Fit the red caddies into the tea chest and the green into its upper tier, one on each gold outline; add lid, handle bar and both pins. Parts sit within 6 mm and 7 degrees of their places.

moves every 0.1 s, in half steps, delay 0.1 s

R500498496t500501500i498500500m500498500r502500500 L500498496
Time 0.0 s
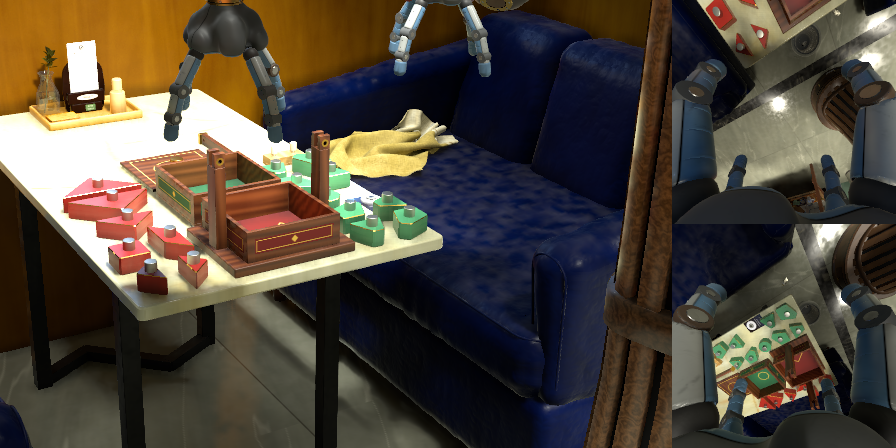C523 R549638773500600500431500428195t500390679i609500679m500609679r391500679e647572735 L459638674500600500569500572195t500610679i610500679m500390679r390500679e560574647

Rt500504501i492500502m500492502r508500502
Rt500524507i484500504m500484504r516500504
Rt500524507i484500504m500484504r516500504 L501500498
Rt500525505i484500503m500484503r516500503
Rt500518502i484500502m500484502r516500502
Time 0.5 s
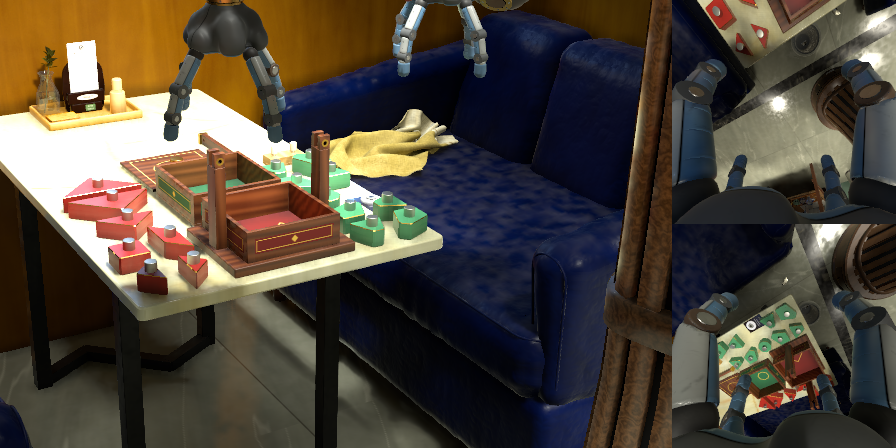C523 R549638773500600500431500428160t500413686i593500683m500593683r407500683e647572735 L459638674500600500569500572195t500610679i610500679m500390679r390500679e560574647

Rt500514501i484500502m500484502r516500502
Rt500511500i484500501m500484501r516500501
Rt500508499i484500500m500484500r516500500
Rt500507498i484500500m500484500r516500500
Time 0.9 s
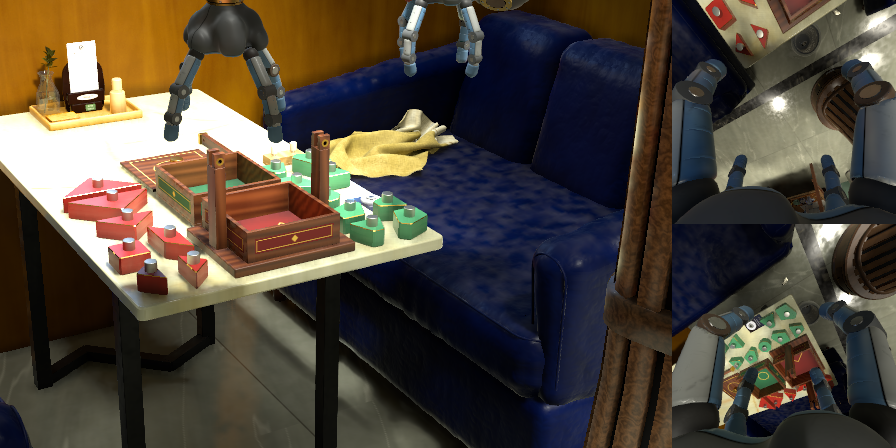C523 R549638773500600500431500428126t500430687i576500685m500576685r424500685e647572735 L459638674500600500569500572195t500610679i610500679m500390679r390500679e560574647

Rt500508497i484500499m500484499r516500499
Rt500510497i485500499m500484499r515500499
Rt500510496i486500498m500484497r514500498
Rt500510496i487500499m500485497r513500499
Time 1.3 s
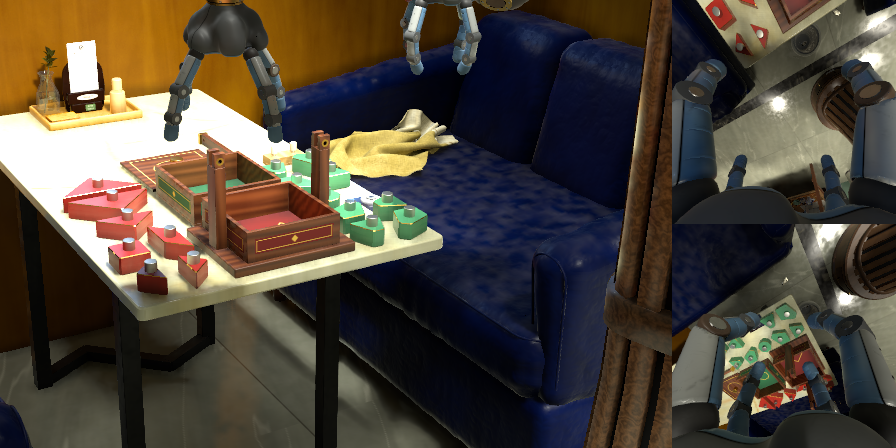C523 R549638773500600500431500428091t500443683i554500684m500554684r446500684e647572735 L459638674500600500569500572195t500610679i610500679m500390679r390500679e560574647

Rt500508496i488500498m500485496r512500498
Rt500504498i489500499m500485496r511500499
R500496496i489500498m500485495r511500498
R501494494i490500498m500486494r510500498
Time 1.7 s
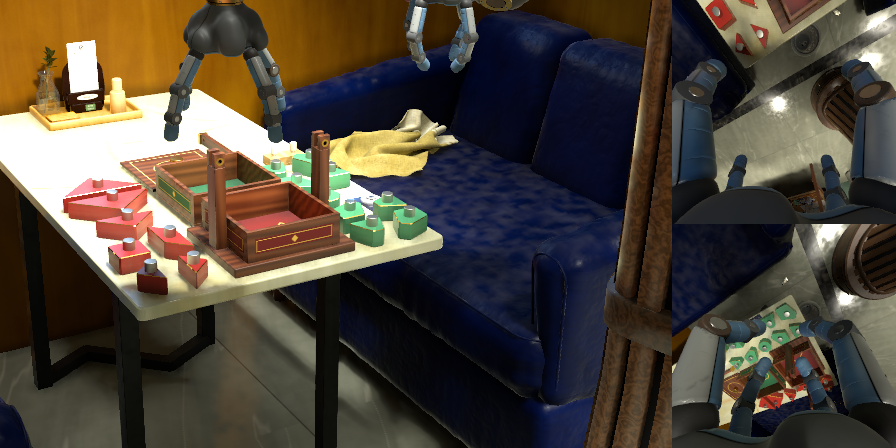C523 R549638773500600500431500428063t500452679i540500682m500535679r460500682e647572735 L459638674500600500569500572195t500610679i610500679m500390679r390500679e560574647

Ri489500498m500486494r511500498
Ri490500498m500487493r510500498
Rm500487493
Ri496500499m500487492r504500499 B500499501
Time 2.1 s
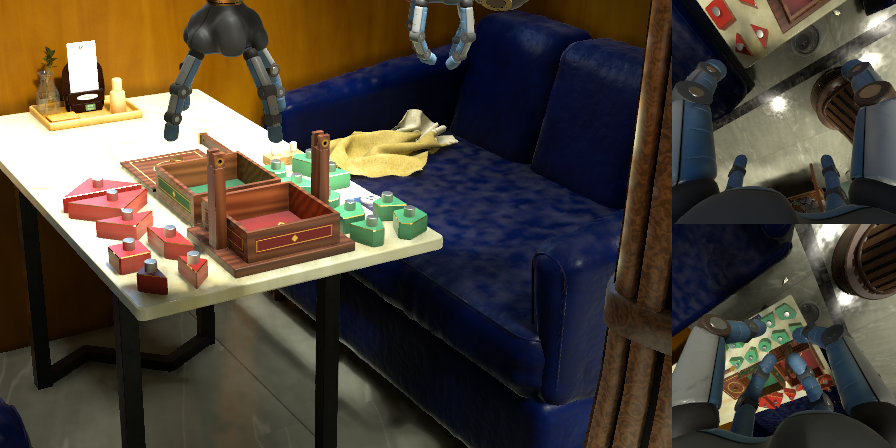C523 R550638773500600500431500428048t500453679i529500680m500520672r471500680e647572735 L459638674500600500569500572195t500610679i610500679m500390679r390500679e560574647

Rm500488492 B502496509
R501498498m500488491 B506490523
Rm500489491 B510483537
Rm500489490 B513478549
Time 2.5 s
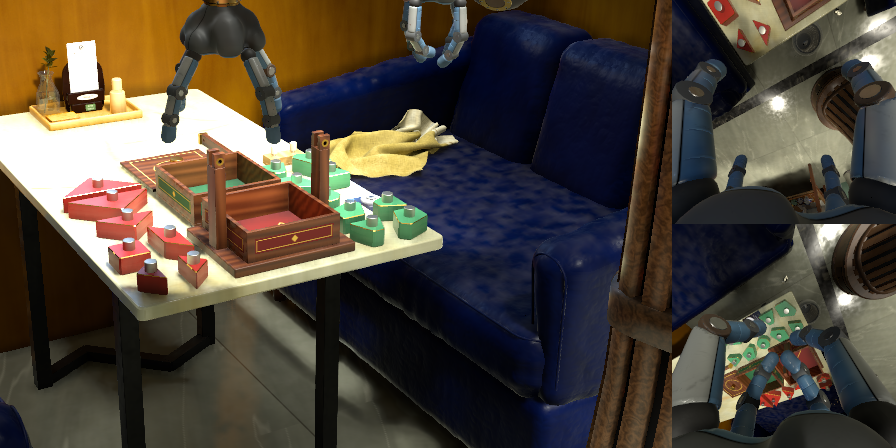C523 R542637772500600500435500424031t500453679i525500679m500503661r475500679e639572742 L456638669500600500565500576195t500610679i610500679m500390679r390500679e557574648

Rm500490490 B516474559
Rm500490490 B518470566
Rm500491489 B519469569
Rm500491489 B519470569
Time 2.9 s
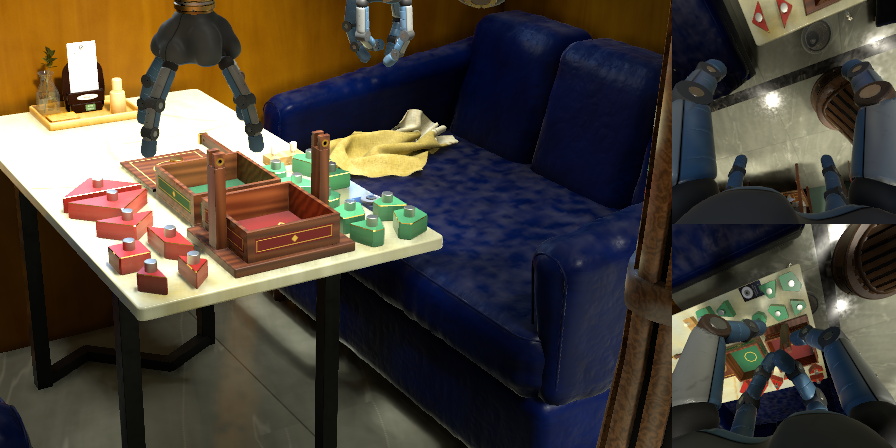C523 R512638772500600500450500413018t500453679i525500679m500490649r475500679e611572760 L447638654500600500550500587195t500610679i610500679m500390679r390500679e550574652

Rm500492489 B518472566
Rm500493488 B516475559
Rm500493488 B513479548
Rm500494488 B509484536
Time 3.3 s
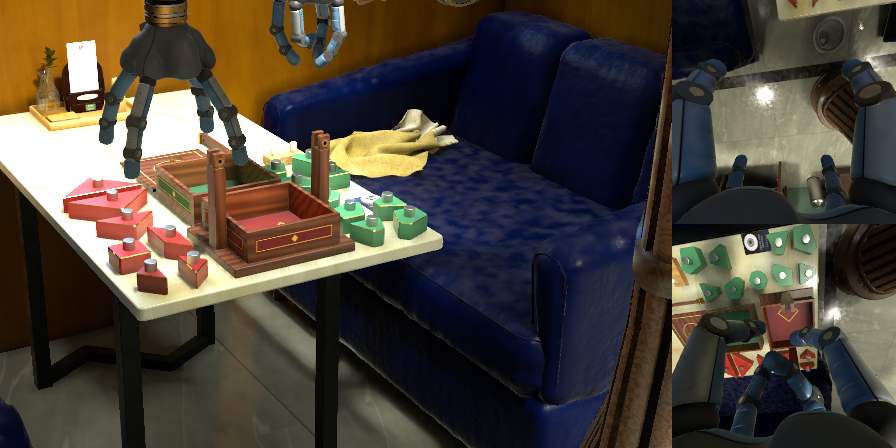C523 R484638764500600500466500406009t500453679i525500679m500482636r475500679e589572769 L441638637500600500534500594195t500610679i610500679m500390679r390500679e545574653

Rm500494488 B505490522
Rm500496489 B502496509
Rm500498491 B500495510
Rm500499493 B500488523
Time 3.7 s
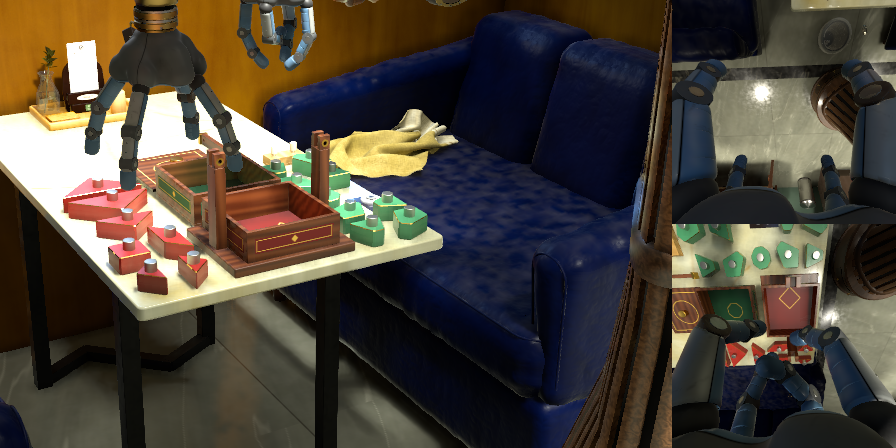C523 R473638760500600500473500404002t500453679i525500679m500474622r475500679e577572773 L440638630500600500527500596195t500610679i610500679m500390679r390500679e542575653

Rm500500495 B501480539
B501474550
B502468559
Rm500500499 B503465566
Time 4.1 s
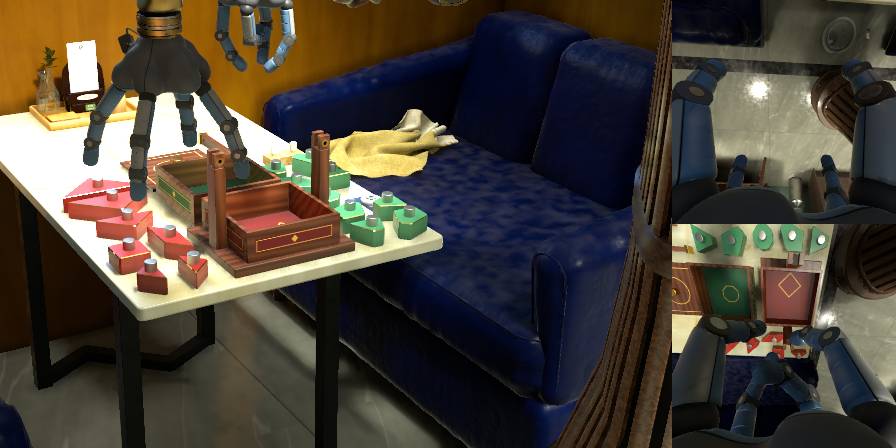C523 R459638750500600500486500401002t500453679i525500679m500474614r475500679e557572777 L444638617500600500514500599195t500610679i610500679m500390679r390500679e541574654

B503464569
B502465568
B502467565
B502470558
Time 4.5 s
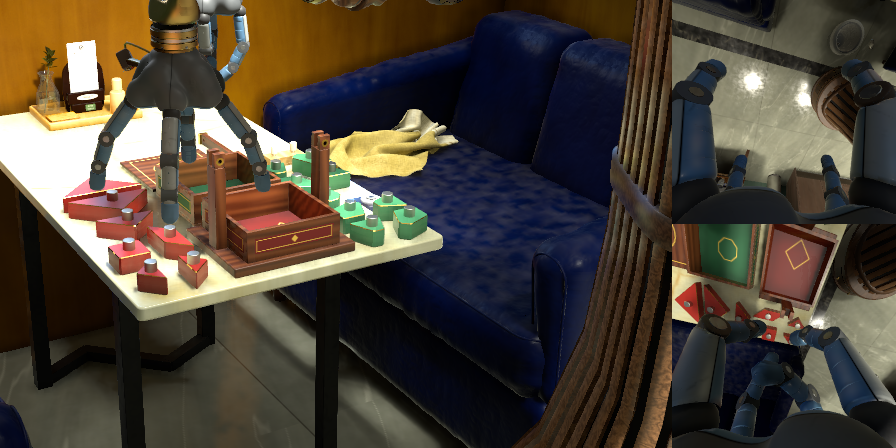C523 R442638734500600500505500400002t500453679i525500679m500474614r475500679e536572779 L451638600500600500495500600195t500610679i610500679m500390679r390500679e540574655

B501475548
B501482536
B501489522
hold
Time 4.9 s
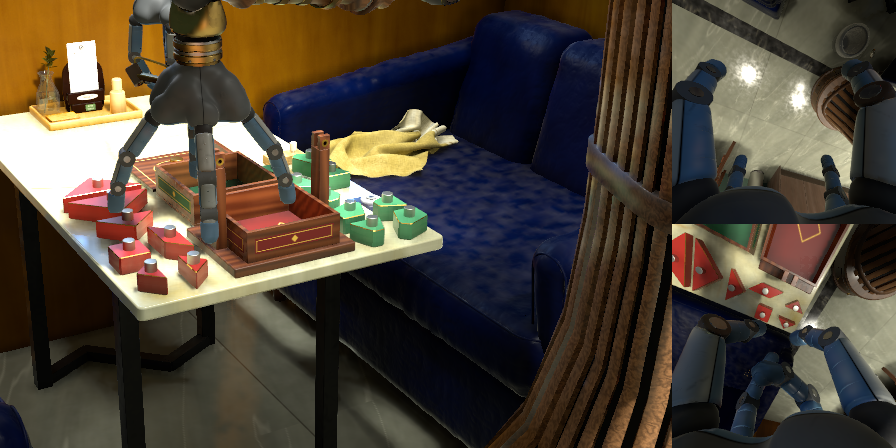C523 R430638719500600500520500402002t500453679i525500679m500474614r475500679e517572777 L460638588500600500480500598195t500610679i610500679m500390679r390500679e540574655

hold
hold
hold
hold
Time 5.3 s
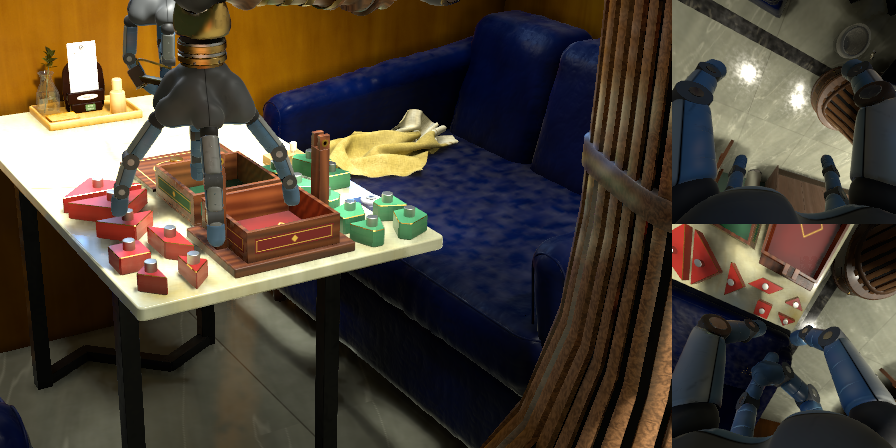C523 R430637717500600500521500402002t500453679i525500679m500474614r475500679e515572777 L461638586500600500479500598195t500610679i610500679m500390679r390500679e540574655

hold
hold
hold
hold
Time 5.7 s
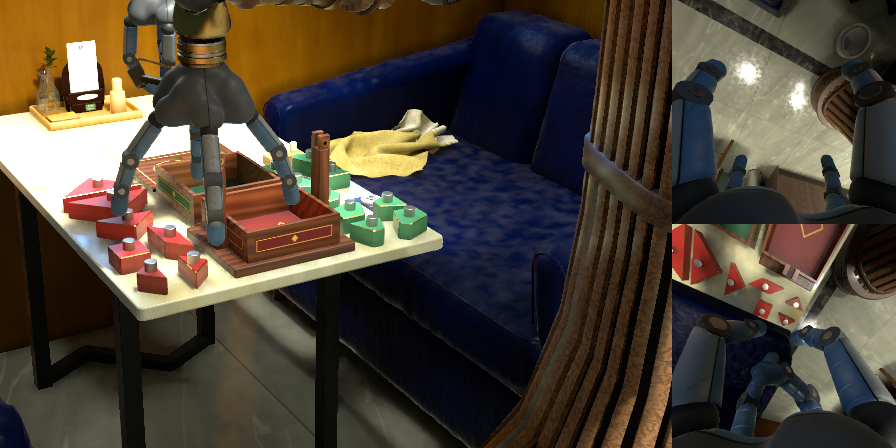C523 R429638717500600500521500402002t500453679i525500679m500474614r475500679e515572777 L461638587500600500479500598195t500610679i610500679m500390679r390500679e540574655

hold
L503498499
hold
hold
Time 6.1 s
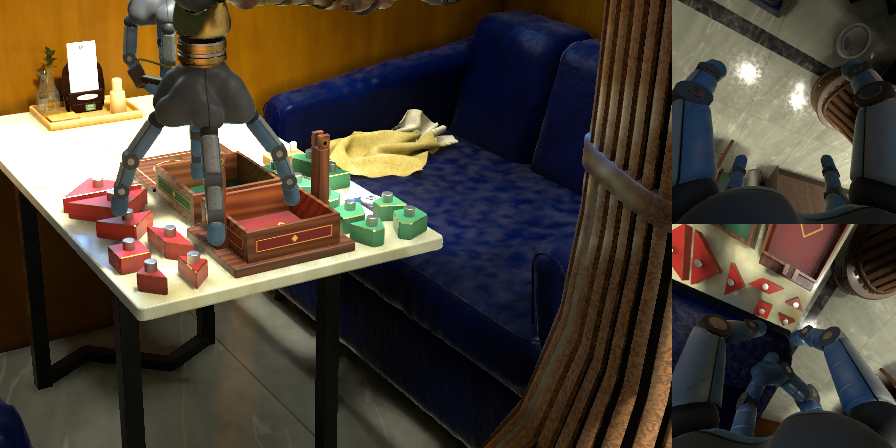C523 R429638717500600500521500402002t500453679i525500679m500474614r475500679e515572777 L461638586500600500479500598195t500610679i610500679m500390679r390500679e540574655

Re492504498 Le494504499
R503496499
Re491508500 L504498497e492508498
Re491510500 Le491510500
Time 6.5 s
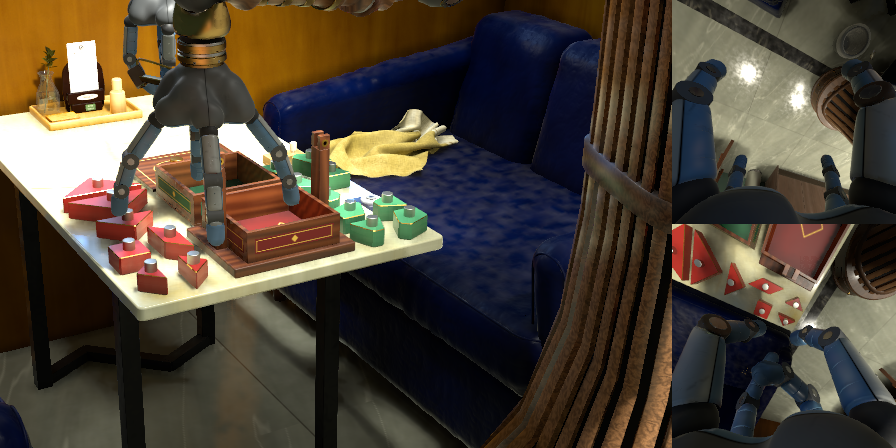C523 R429638717500600500521500402002t500453679i525500679m500474614r475500679e515573777 L461638587500600500479500598195t500610679i610500679m500390679r390500679e539575655

Re491512500 L504498497e491512500
Re491510500 Le489510499
Re489512499 Le489512499
Re489514499 Le489514499
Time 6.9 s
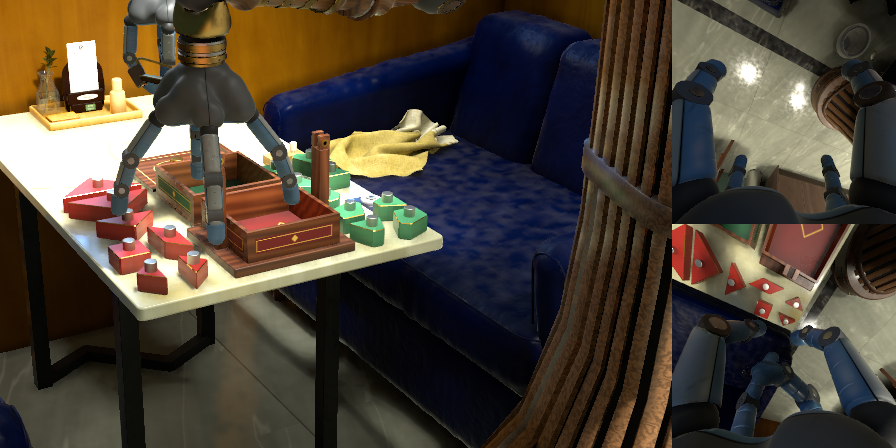C523 R429637717500600500521500402002t500453679i525500679m500474614r475500679e514576778 L461638586500600500479500598195t500610679i610500679m500390679r390500679e538578656

Re488516501 Le488514501
Re488516501 Le488516501
Re488518501 Le487518500
Re487518500 Le487518500
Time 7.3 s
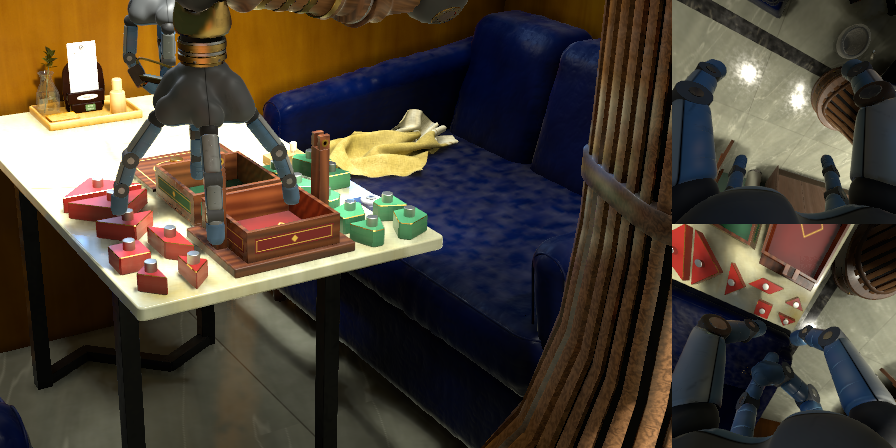C523 R429637717500600500521500402002t500453679i525500679m500474614r475500679e513581779 L461638587500600500479500598195t500610679i610500679m500390679r390500679e537583657

Re486518502 Le487520500
Re486520502 Le486520502
Re487522500 L503498499e484520501
Re484522501 Le484522501
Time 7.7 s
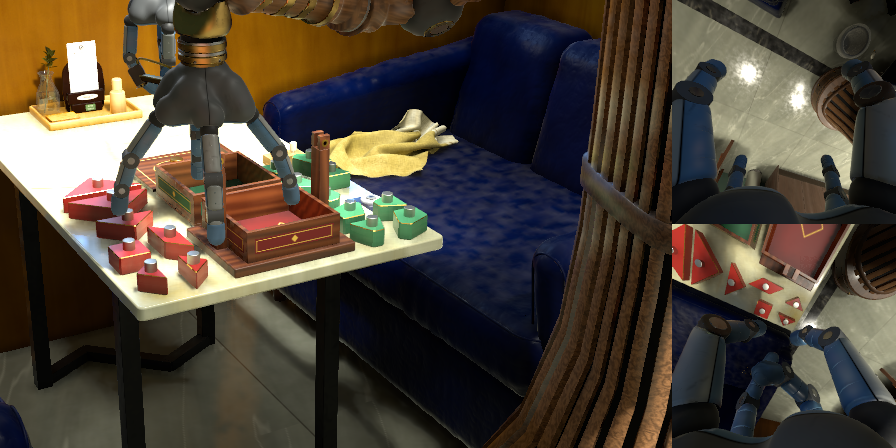C523 R429637717500600500521500402002t500453679i525500679m500474614r475500679e511586780 L461638586500600500479500598195t500610679i610500679m500390679r390500679e534588658

Re484522501 Le485522499
Re485522499 Le485522499
Re484520501 Le485520499
Re484520501 Le483522498
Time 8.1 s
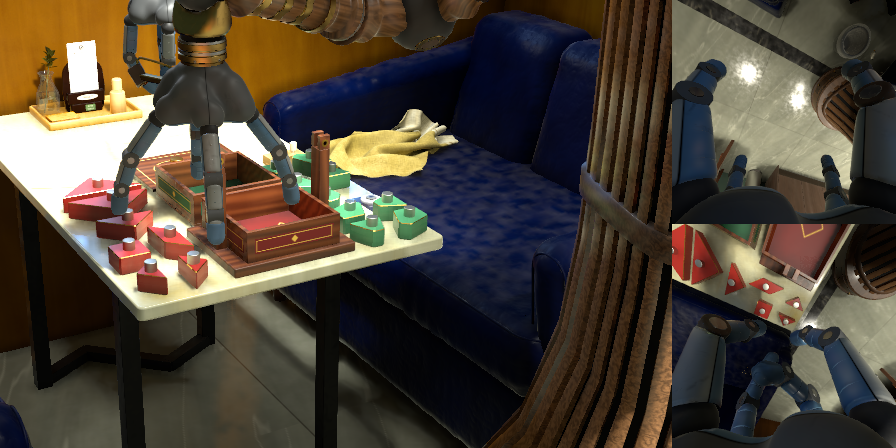C523 R429637717500600500521500402002t500453679i525500679m500474614r475500679e509590781 L461637587500600500479500598195t500610679i610500679m500390679r390500679e533592658

R503496499e485522499 Le483522498
Re485522499 Le483520498
Re485520499 Le483520498
Re485520499 Le483520498
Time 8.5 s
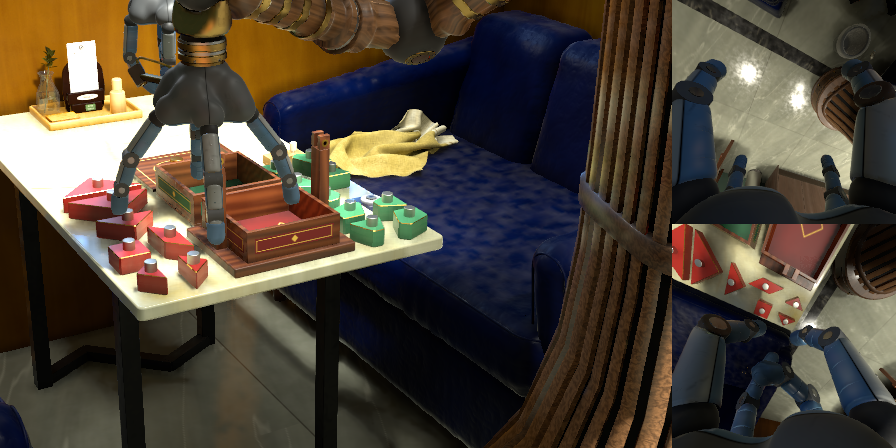C523 R429637717500600500521500402002t500453679i525500679m500474614r475500679e506596782 L461638587500600500479500598195t500610679i610500679m500390679r390500679e530598659

Re485520499 Le483520498
Re483520498 Le483520498
Re483520498 Le483520498
Re483520498 Le482516500
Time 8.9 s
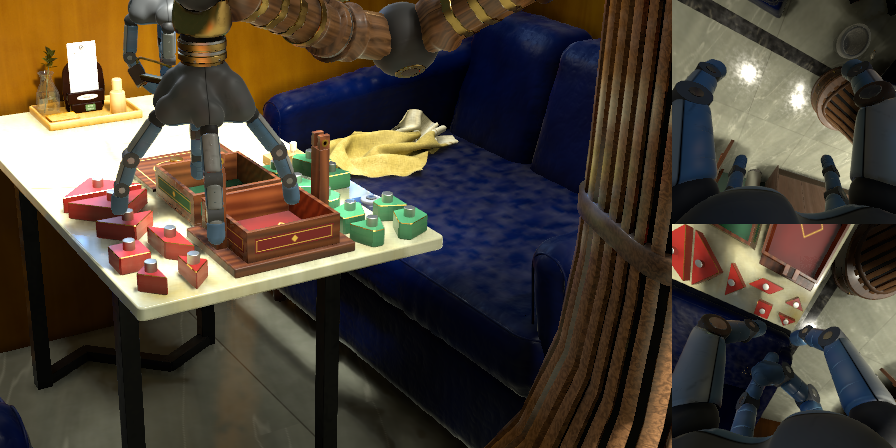C523 R429637717500600500521500402002t500453679i525500679m500474614r475500679e503602782 L461637587500600500479500598195t500610679i610500679m500390679r390500679e526604659

Re483520498 Le480512504
Re484516501 Le481508506
Re484510505 Le481504506
Re483506507 Le480502508
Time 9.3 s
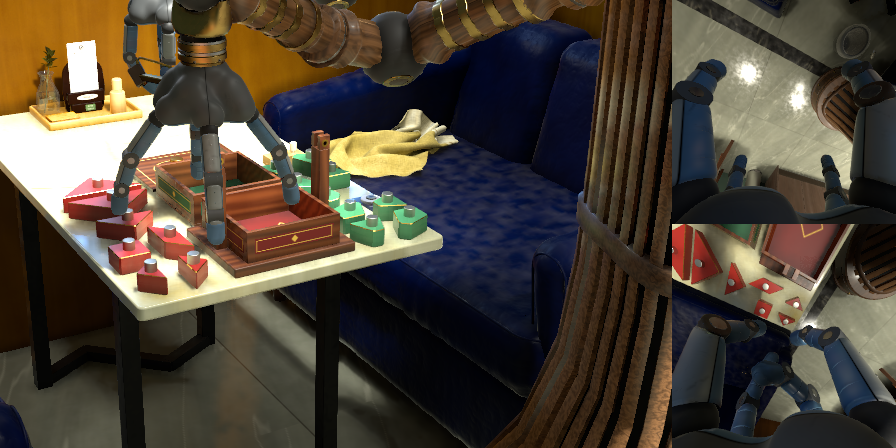C523 R429637717500600500521500402002t500453679i525500679m500474614r475500679e500605783 L461637587500600500479500598195t500610679i610500679m500390679r390500679e523606661

Re483504507 Le482502509
Re483502507 Le483502507
Re485502508 Le484502505
Re486504506 Le484504505
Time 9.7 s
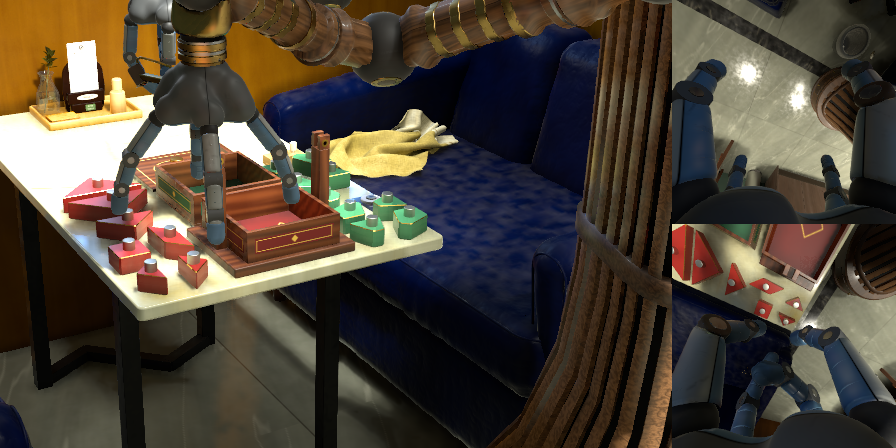C523 R429637717500600500521500402002t500453679i525500679m500474614r475500679e497606786 L461638587500600500479500598195t500610679i610500679m500390679r390500679e519607663

Re486504506 Le485504504
Re487504505 Le485504504
Re487504505 Le487504505
Re487506503 Le487504503
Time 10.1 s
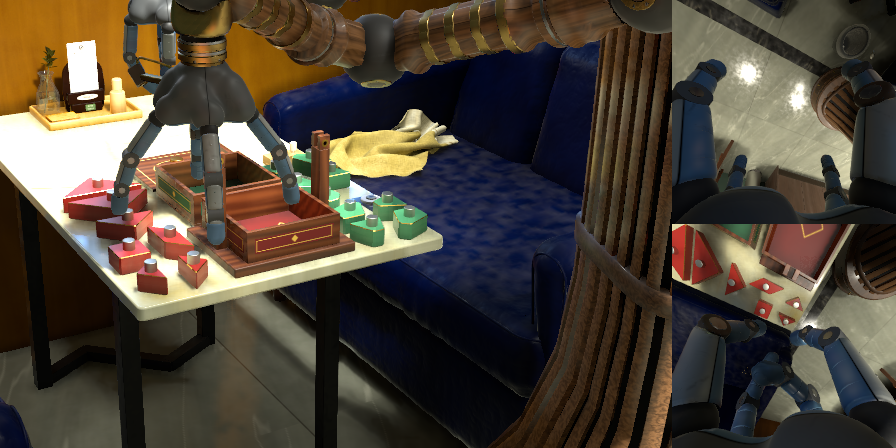C523 R429637717500600500521500402002t500453679i525500679m500474614r475500679e495607788 L461637587500600500479500598195t500610679i610500679m500390679r390500679e516608664

R503498499e489504504 Le487504503
Re489504504 Le488504501
Re488506501 Le488506501
Re489506499 Le489506499
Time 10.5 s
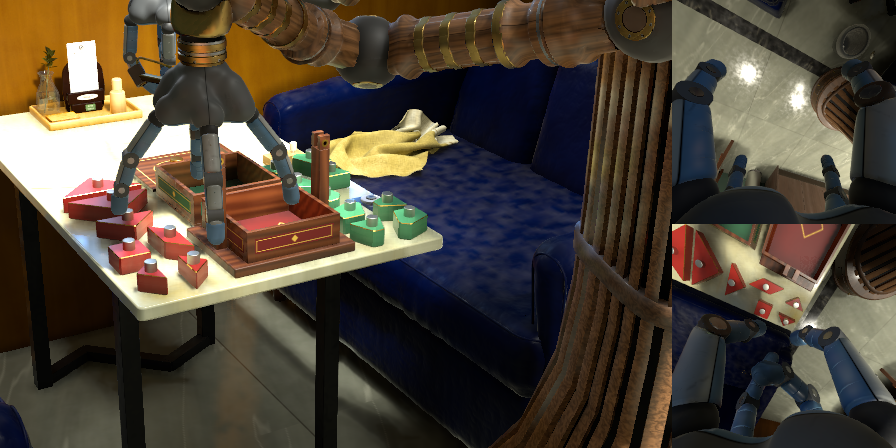C523 R429637717500600500521500402002t500453679i525500679m500474614r475500679e493608789 L461638587500600500479500598195t500610679i610500679m500390679r390500679e514609665

R504500497e491506500 Le491506500
Re493504501 Le493504501
Re494504499 Le494502499
Re495504497 L503500499e496502500
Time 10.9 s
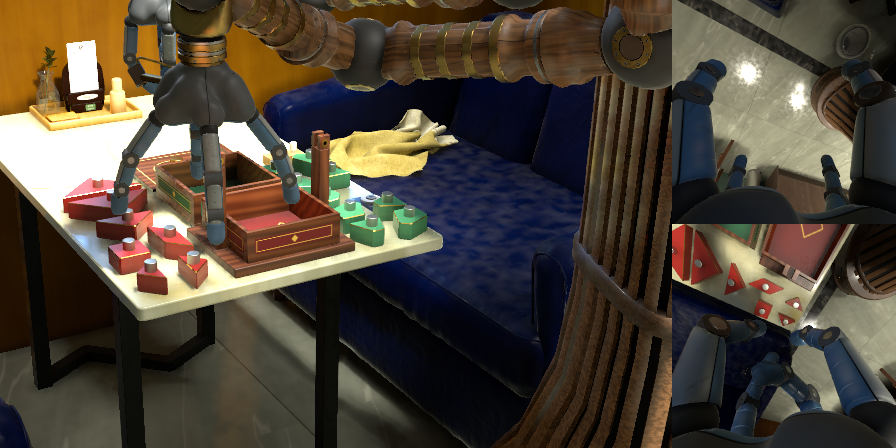C523 R430638717500600500521500402002t500453679i525500679m500474614r475500679e492609789 L461637587500600500479500598195t500610679i610500679m500390679r390500679e513610666

Re495504497 Le496504500
Re494502499 Le496504500
hold
Re496504498 Le496502498
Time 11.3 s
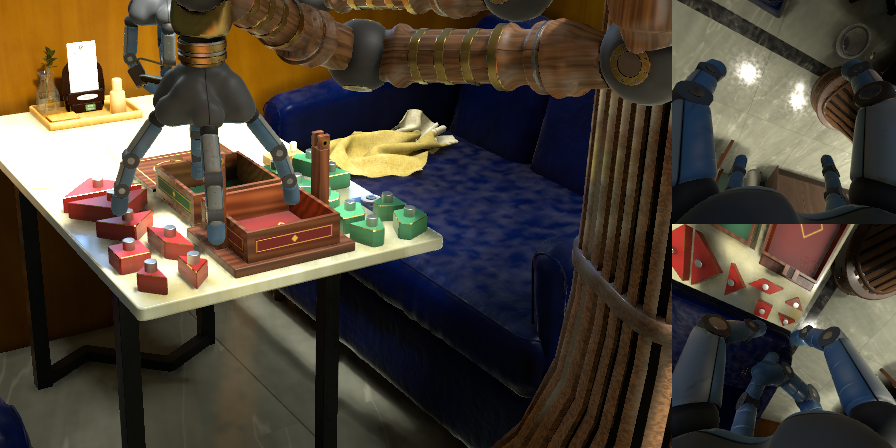C523 R430637717500600500521500402002t500453679i525500679m500474614r475500679e491609790 L461638587500600500479500598195t500610679i610500679m500390679r390500679e512610666

hold
Re496504498 Le496504498
L502500496
R503500499
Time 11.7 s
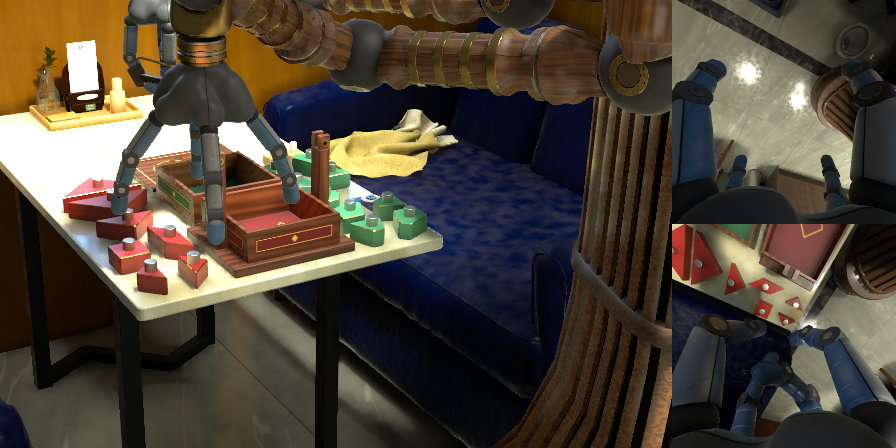C523 R430638717500600500521500402002t500453679i525500679m500474614r475500679e490610790 L461638587500600500479500598195t500610679i610500679m500390679r390500679e512611666

Re497502496 L503500499e498502499
hold
hold
hold
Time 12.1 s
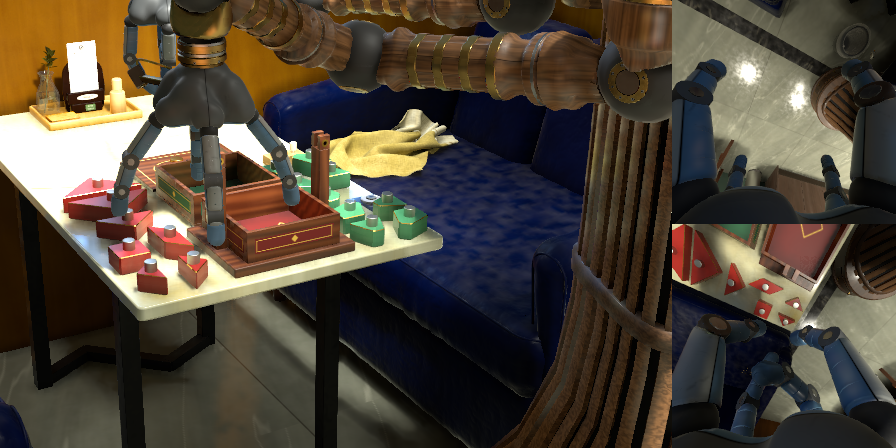C523 R429637717500600500521500402002t500453679i525500679m500474614r475500679e490610790 L461638587500600500479500598195t500610679i610500679m500390679r390500679e512611666

hold
Rt500511501
Rt500509503
Rt500511501
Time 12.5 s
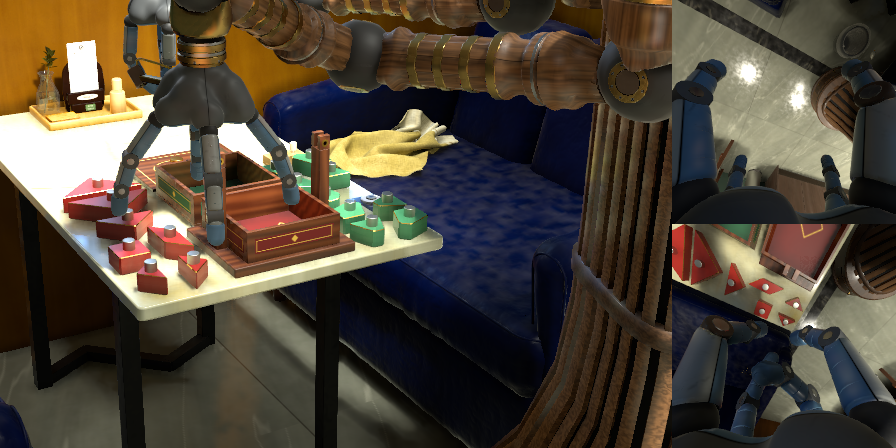C523 R429638717500600500521500402000t500458680i525500679m500474614r475500679e490610790 L461638587500600500479500598195t500610679i610500679m500390679r390500679e512611666

Rt500512500
Rt500514499
Rt500515498
Rt500517495
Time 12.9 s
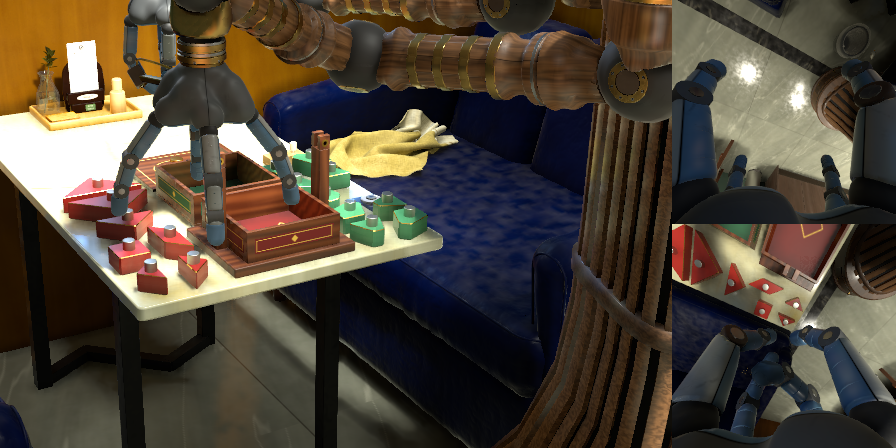C523 R429638717500600500521500402000t500476680i525500679m500474614r475500679e490610790 L461638587500600500479500598195t500610679i610500679m500390679r390500679e512611666

Rt500518493
Rt500518492
Rt500517491
Rt500516491
